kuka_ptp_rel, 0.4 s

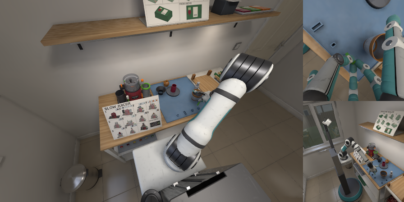R joints 63 33 108 41 34 -6, 392 -454 140, 41 0 -91, -1 -100 0, 4, tips 0 -9 146, 100 -33 140, 6 8 147, -6 8 147, -98 -32 141. Torso joints 777. Base. Head -20 52. Camera 12 158 857, 58 -21 -79, -34 -94 0

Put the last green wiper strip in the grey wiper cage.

PTP_REL {A1 -3.74, A2 -4.53, A3 3.83, A4 -0.45, A5 -1.01, A6 4.03}
GRIP(0.0)
SET_little({little_x 1.1, little_y 0.8, little_z 0.4})
